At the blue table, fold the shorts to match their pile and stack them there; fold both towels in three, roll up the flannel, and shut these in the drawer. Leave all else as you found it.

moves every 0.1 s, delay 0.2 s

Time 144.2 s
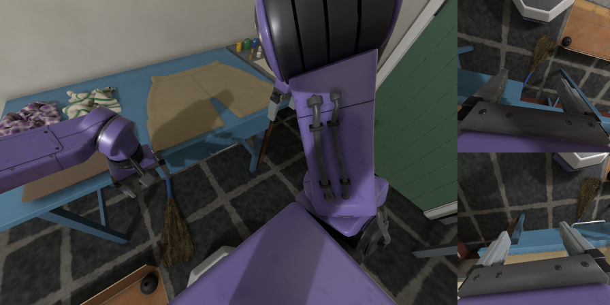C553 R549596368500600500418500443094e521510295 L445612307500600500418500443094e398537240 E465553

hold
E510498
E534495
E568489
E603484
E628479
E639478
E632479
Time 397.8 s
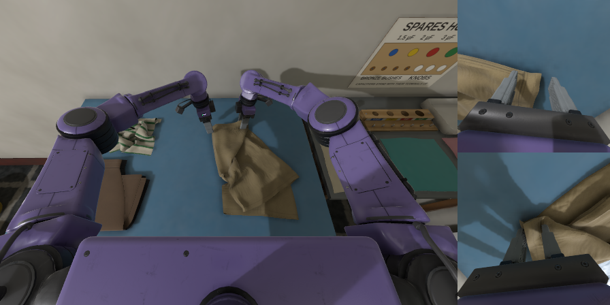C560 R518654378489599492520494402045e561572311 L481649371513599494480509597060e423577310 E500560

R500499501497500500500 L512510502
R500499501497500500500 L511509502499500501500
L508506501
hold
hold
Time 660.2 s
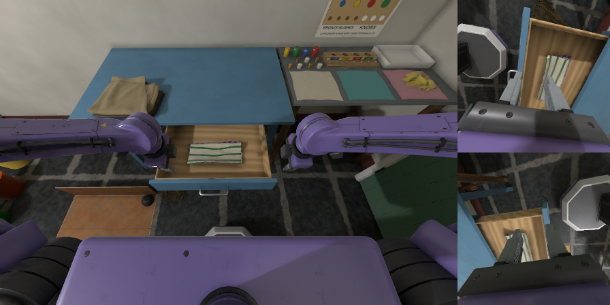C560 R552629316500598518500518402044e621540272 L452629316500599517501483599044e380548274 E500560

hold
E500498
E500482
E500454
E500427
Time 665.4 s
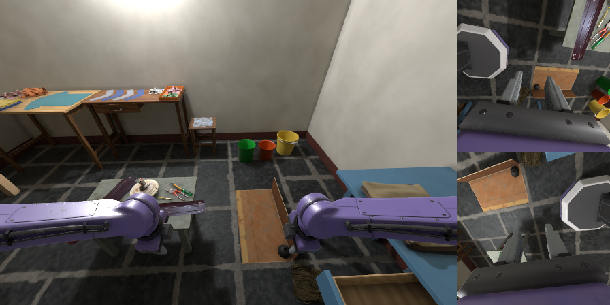C538 R551637311500598517500517402044e622547264 L451636311499599517500483599044e382555271 E500538

R500499500 B500500592
B500500590
B500500588
B500500586
B500500583
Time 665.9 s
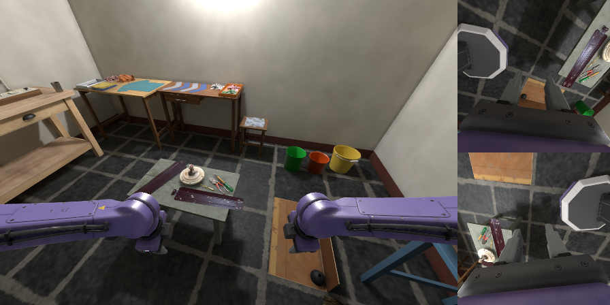C538 R551637311500598517500517402044e622547264 L451636311499599517500483599044e382555271 E500538

B500500580
B500500578
B500500575
B500500572
B500500568
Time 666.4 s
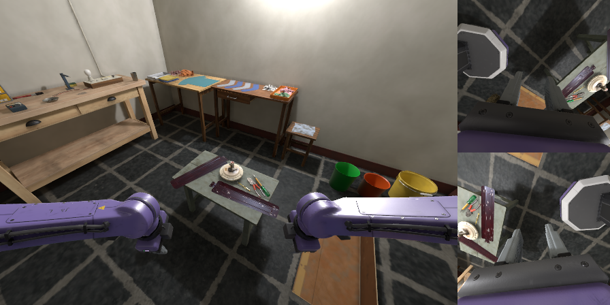C538 R551636311500598518500518402044e621547265 L451636311499599517500483599044e381555271 E500538

B500500565
B500500561
L501500500 B500500557
B500500553
R501500499 B500500549
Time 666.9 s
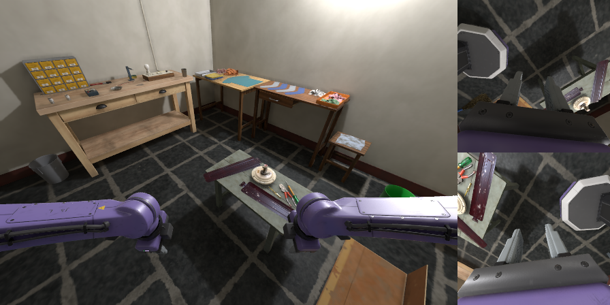C538 R551636311500598518500518402044e621547266 L451636311499599517500483599044e381555270 E500538

B500500545
B500500541
B500500536
B500500532
B500500527
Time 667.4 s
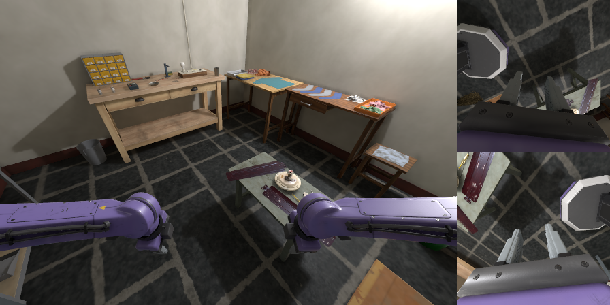C538 R552637311500598518500518402044e621547266 L452636311499599517500483599044e381555269 E500538

B500500522
L501499500500501500500 B500500517
R501500500 B500500513
L501500501 B500500508
hold
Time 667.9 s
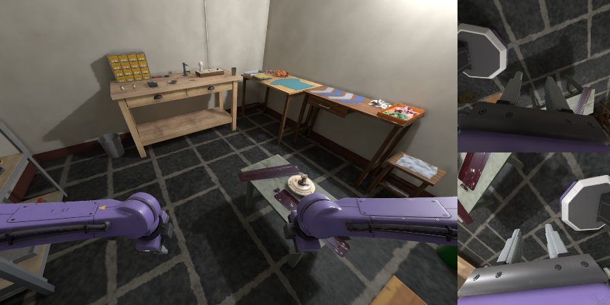C538 R552636311500598518500518402044e621547267 L452636311499599517500483599044e380555268 E500538

hold
hold
B501500500
B504500502
B510500504
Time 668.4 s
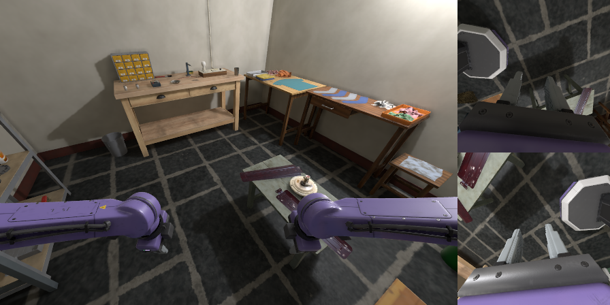C538 R552637311500598518500518402044e620547268 L452636311499599517501483599044e380555268 E500538

B517500508
B525500511
B533500515
B540501517
B546501520
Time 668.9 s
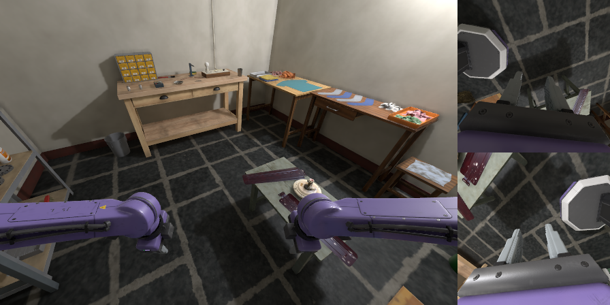C538 R552636311500598518500518402044e621547266 L452636311499599517501483599044e380555268 E500538

B551501522
B557501523
B562502527
B567502529
L499501501 B571502529
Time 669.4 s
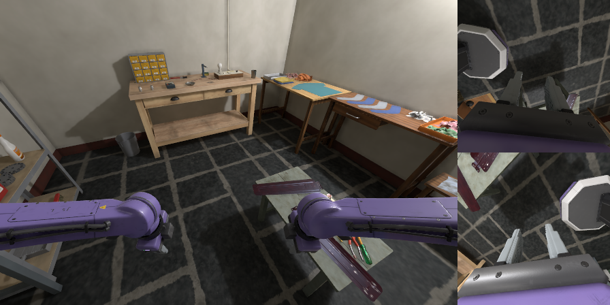C538 R552636311500598518500518402044e621547264 L452636311499599517501483599044e381555267 E500538

R499500501 B574502529
B577502532
B579502534
B580503534
B580503534
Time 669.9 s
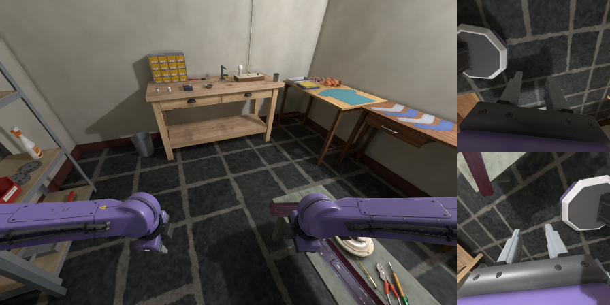C538 R552636311500598518500518402044e621547263 L451636311499599517501483599044e380555266 E500538

R499500500 B580503533
B579502531
B578502532
B575502532
B572502531
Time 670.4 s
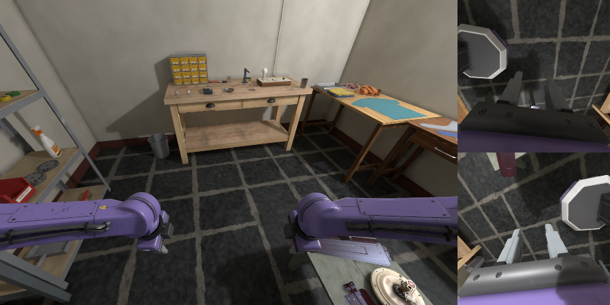C538 R552637311500598517500517402044e621547263 L452637311499599517501483599044e381555265 E500538

B568502529
B565502527
L500499499 B560502525
B554502522
B548501519
